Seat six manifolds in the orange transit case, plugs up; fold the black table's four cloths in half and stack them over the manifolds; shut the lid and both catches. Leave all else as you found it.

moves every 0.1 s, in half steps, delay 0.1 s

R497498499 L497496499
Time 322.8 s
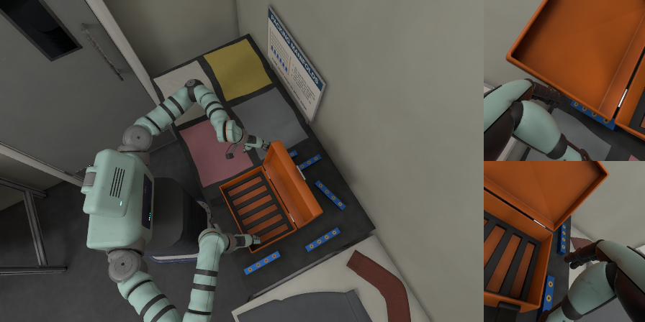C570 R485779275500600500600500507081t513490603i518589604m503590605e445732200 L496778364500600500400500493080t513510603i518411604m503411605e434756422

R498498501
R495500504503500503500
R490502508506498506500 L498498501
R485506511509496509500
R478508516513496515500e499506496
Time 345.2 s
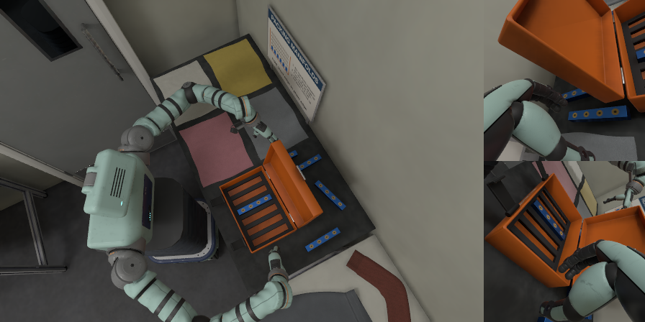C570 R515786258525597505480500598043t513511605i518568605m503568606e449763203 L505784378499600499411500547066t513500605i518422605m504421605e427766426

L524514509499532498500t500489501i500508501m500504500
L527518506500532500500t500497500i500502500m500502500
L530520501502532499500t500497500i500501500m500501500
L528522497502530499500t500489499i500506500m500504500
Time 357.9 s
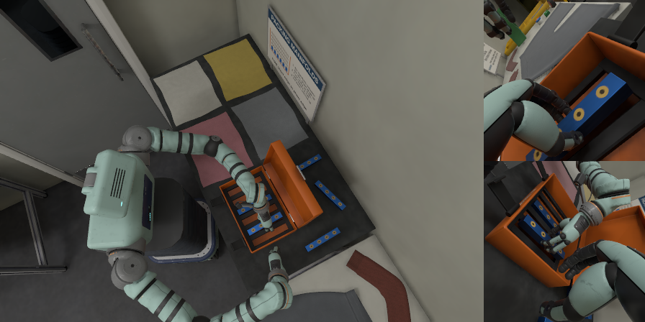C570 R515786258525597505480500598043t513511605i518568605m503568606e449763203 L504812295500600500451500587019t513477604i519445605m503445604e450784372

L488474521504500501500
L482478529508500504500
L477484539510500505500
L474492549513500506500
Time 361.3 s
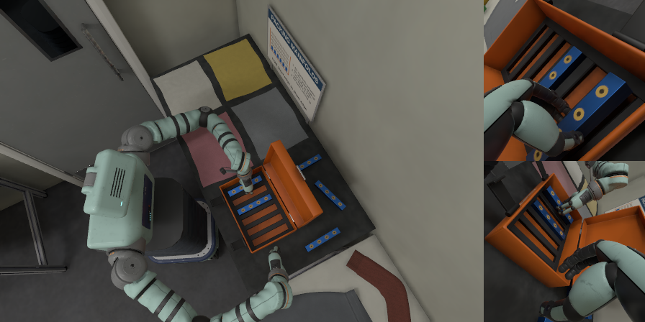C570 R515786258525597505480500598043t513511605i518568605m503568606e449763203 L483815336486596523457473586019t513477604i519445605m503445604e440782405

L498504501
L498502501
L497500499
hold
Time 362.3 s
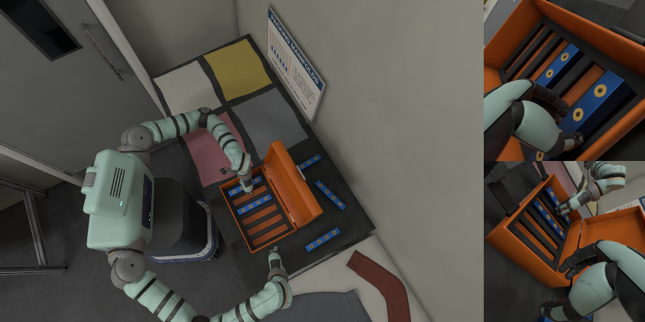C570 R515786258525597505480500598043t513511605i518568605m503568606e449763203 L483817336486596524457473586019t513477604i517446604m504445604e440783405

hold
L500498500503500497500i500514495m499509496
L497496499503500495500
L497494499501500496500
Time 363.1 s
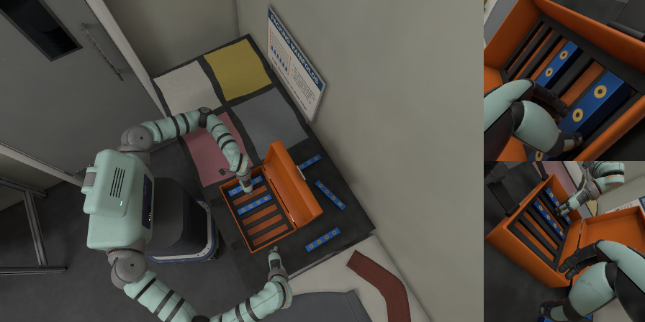C570 R515786258525597505480500598043t513511605i518568605m503568606e449763203 L483817336490596526456473586019t512477604i517446604m504445604e439783405

L499498496t502479493i500511497m500508497
Lt501493498i500504499m500503499
Lt500501500i500499500m500499500
Li500498500m500498500
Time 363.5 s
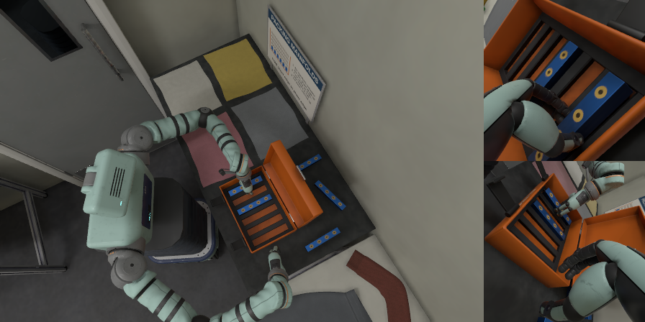C570 R515786258525597505480500598043t513511605i518568605m503568606e449763203 L483817336490596526456473586021t512479604i517446605m504445604e439783405

Lt500501500i500498500m500498500
Lt500501500i500497500m500497500
Lt500502499i500497500m500497500
Li500498500m500498500
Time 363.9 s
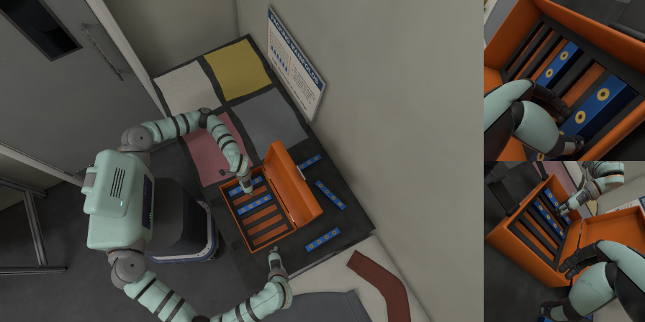C570 R515786258525597505480500598043t513511605i518568605m503568606e449763203 L483817336490596526456473586026t512481604i517443605m504442604e439783405

hold
L498496501t501502500i500499500m500499500
L498492501t501501501i500498501m500498501
L499488498
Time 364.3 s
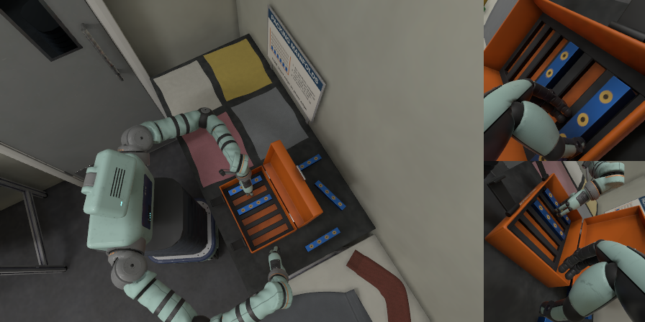C570 R515786258525597505480500598043t513511605i518568605m503568606e449763203 L483817336490596526456473586030t512484604i517441605m504440604e439783405

L499484498
L501478497i501499500
L501474496m500499500
L499468496
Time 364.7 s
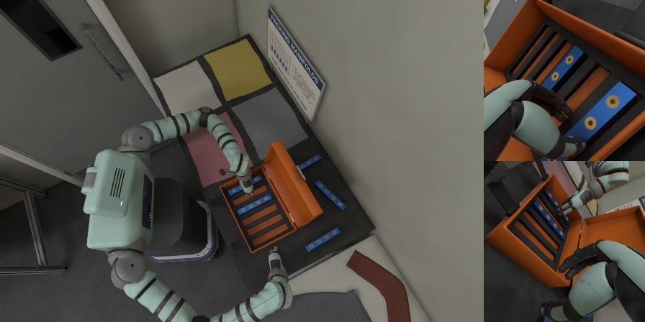C570 R515786258525597505480500598043t513511605i518568605m503568606e449763203 L484813335490596526456473586032t513484604i517439606m504439605e441781405

L499460498t500501500i500498500m500498500
L498454501
L497450505498498501500t500502500i500498500m500498500
L493450517494498502500i500498500m500498500e500480513
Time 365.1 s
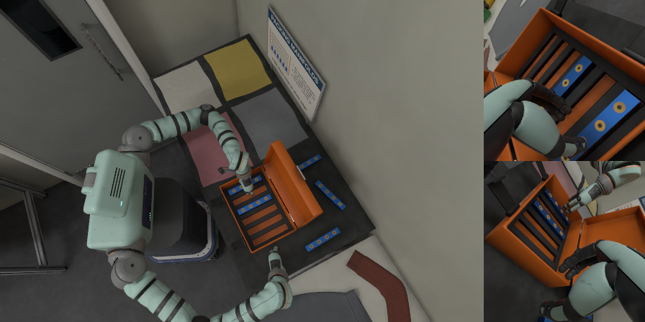C570 R515786258525597505480500598043t513511605i518568605m503568606e449763203 L484805335490596525456473586034t513484604i518437605m504437605e443775405

L489454529493498504500t500502500i500498500m500498500
L487460542489498506500t500502500i500498500m500498500
L484462552485496507500t500503500i500498500m500498500
L481464557484496508500i500498500m500498500
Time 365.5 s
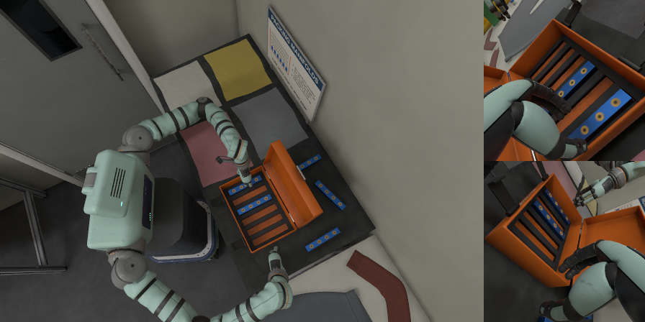C570 R515786258525597505480500598043t513511605i518568605m503568606e449763203 L482796342487597518455478587039t512486604i518435605m504435605e441771411

L484468560484496508500t500502500i500498500m500498500
L491474562485496505500
L499480561485496505500e464504531
L510486562485496505500e470508523
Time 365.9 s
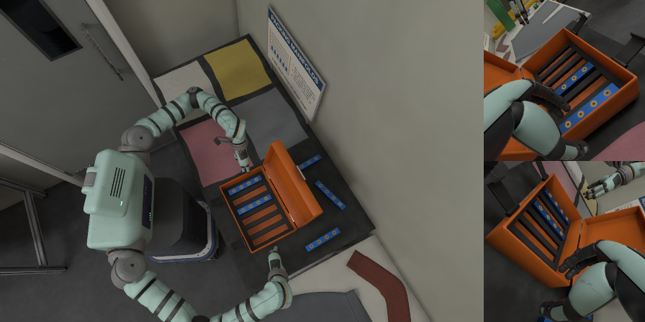C570 R515786258525597505480500598043t513511605i518568605m503568606e449763203 L479789354482598505453487587043t512488604i518433605m503433605e432769422

L520492565487496504500e476506516
L524498566487496504500
L523498562489496504500
L520498554490498501500
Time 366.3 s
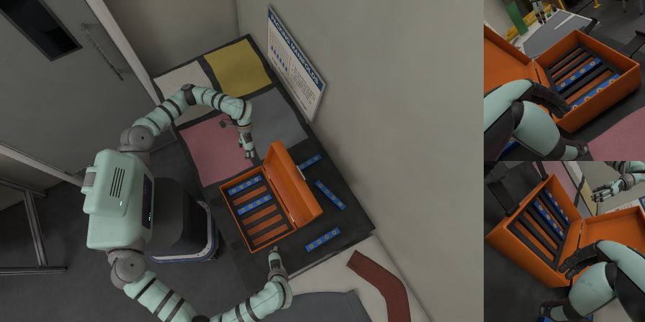C570 R515786258525597505480500598043t513511605i518568605m503568606e449763203 L484788368479597493451495587043t512488604i518433605m503433605e425770426

L518498547492498501500
L513498534494498502500
L506498519
L501496508500500500500
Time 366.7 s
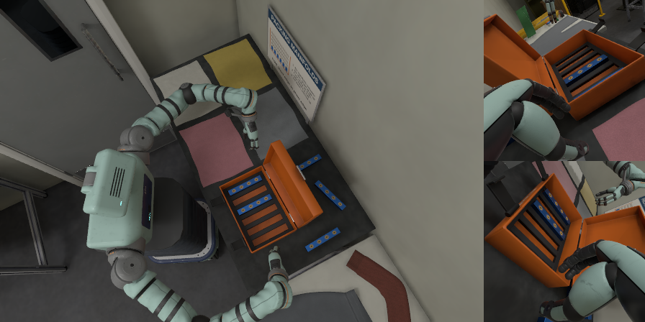C570 R515786258525597505480500598043t513511605i518568605m503568606e449763203 L488788377477597487450500587043t512488604i518433605m503433605e423770428

hold
hold
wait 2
L499498498
hold
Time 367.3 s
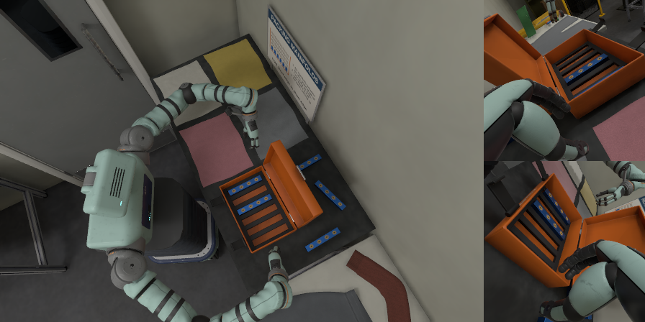C570 R515786258525597505480500598043t513511605i518568605m503568606e449763203 L488788378477597487450500587043t512488604i518433605m503433605e423770428

hold
hold
L504500499501500497500
L511504501503500495500
L520508502503500491500
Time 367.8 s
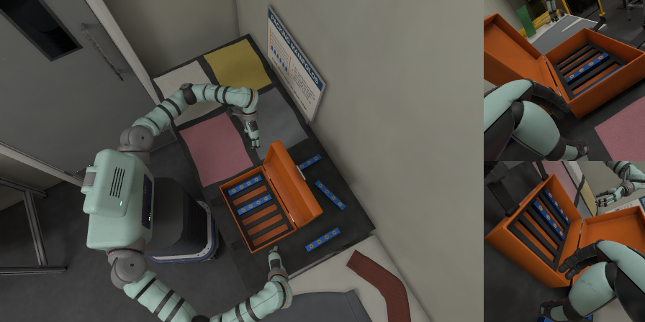C570 R515786258525597505480500598043t513511605i518568605m503568606e449763203 L489789378478597488450500587043t512488604i518433605m503433605e424770427

L528512503506500487500
L537516504509498484500
L546520504512498479500
L549522502514500478500
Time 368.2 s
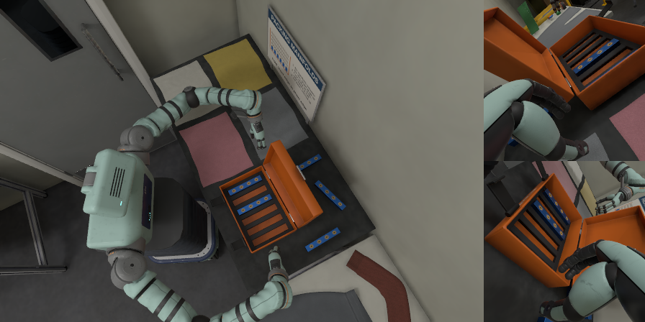C570 R515786258525597505480500598043t513511605i518568605m503568606e449763203 L497793379488599493449500586043t512488604i518433605m503433605e426772425

L549522502514500478500
L550522504511500477500
L548522505511500477500
L540520506511500482500e516524473
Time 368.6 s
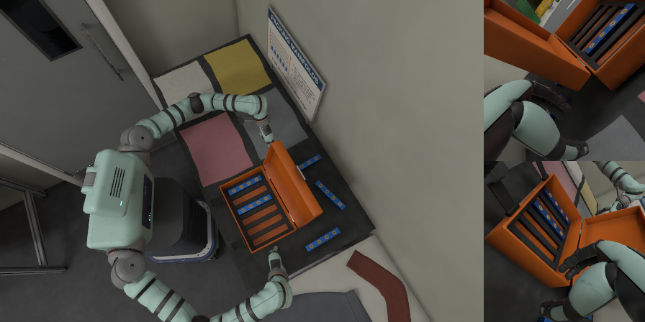C570 R515786258525597505480500598043t513511605i518568605m503568606e449763203 L509798380504600502450500586043t512488604i518433605m503433605e431776419

L533514504509500484500e513520477
L523510501506498487500
L513504500504498492500
L503500501503500495500
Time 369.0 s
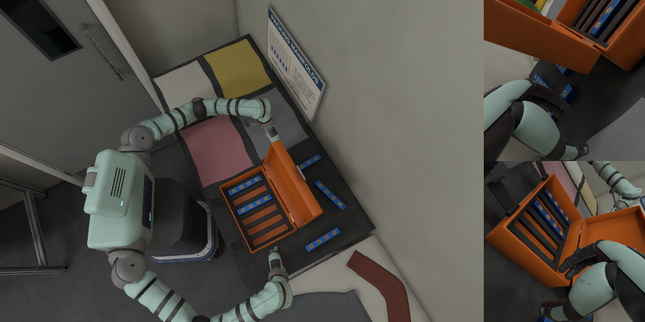C570 R515786258525597505480500598043t513511605i518568605m503568606e449763203 L517802381514599508449501586043t512488604i518433605m503433605e433780415

hold
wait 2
R498496501
hold
Re506510504 L497494499e508504499
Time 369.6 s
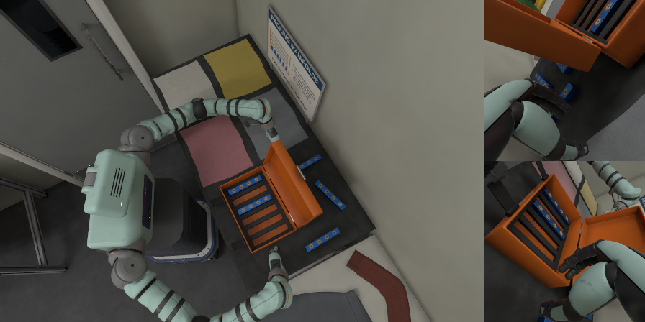C570 R515786258525597505480500598043t513511605i518568605m503568606e449763203 L517802381516598508450501586043t512488604i518433605m503433605e433780415

R496494499e509516501 Le511510503
Re510516499 Le512514504
Re510512499 Le513514506
Re512516498 L498494501e515516508
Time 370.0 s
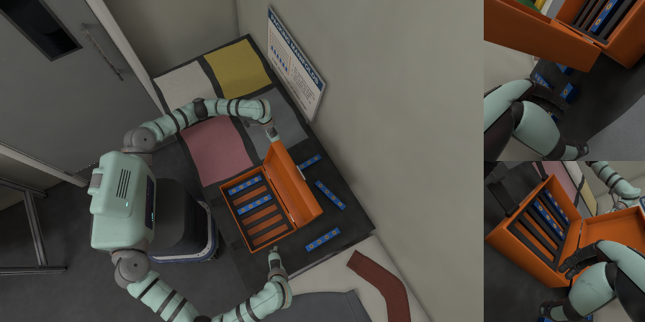C570 R515786258525597505480500598043t513511605i518568605m503568606e450766203 L517802381515598509450500586043t512488604i518433605m503433605e434782416

Re514518497 Le515520508
Re516520497 Le518522509
R498492501e516522499 L497492499e520520510
Re518522498 Le520522510
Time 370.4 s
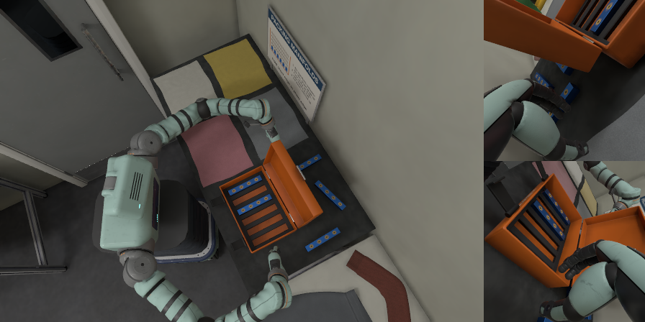C570 R515786258525597505480500598043t513511605i518568605m503568606e452769201 L517802381516598509449500586043t512488604i518433605m503433605e437787419

Re518522498 Le520522510
Re518524498 L496494501e522522509
Re519526500 Le522522508
Re519526500 Le522522508
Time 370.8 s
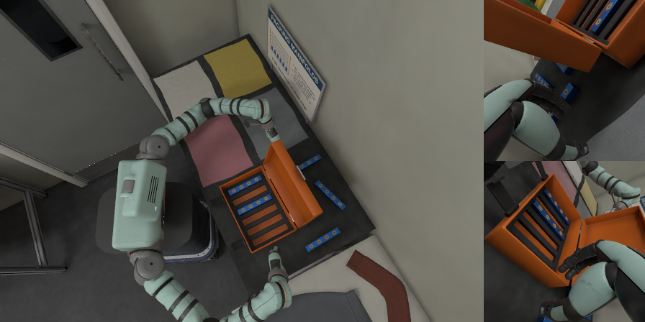C570 R515785258525597505480500598043t513511605i518568605m503568606e456774200 L517802381516598509449500586043t512488604i518433605m503433605e440792422

Re520526502 Le523522507
R497498499e520526504 Le523522505
Re518524503 L498498501e520520504
R496498501e518522504 Le520518502
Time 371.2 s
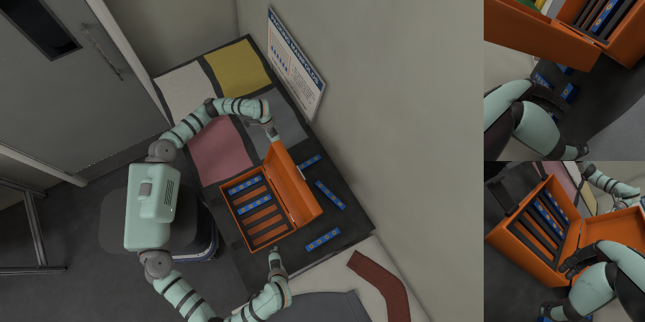C570 R515785258525597505480501598043t513511605i518568605m503568606e459779200 L517802381516598509449500586043t512488604i518433605m503433605e444796424

Re516520505 Le518516503
R498498501e515518506 L497498499e517514501
Re512516504 Le514514497
R497500499 L498500501
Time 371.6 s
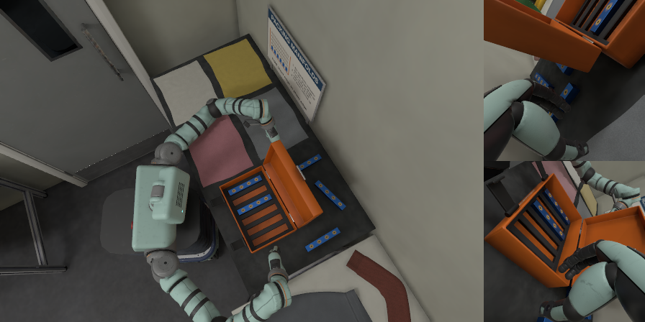C570 R515786258525597505480500598043t513511605i518568605m503568606e462783200 L517802381516598509450500586043t512488604i518433605m503433605e447799426

Re508510504 Le509508497
hold
hold
hold
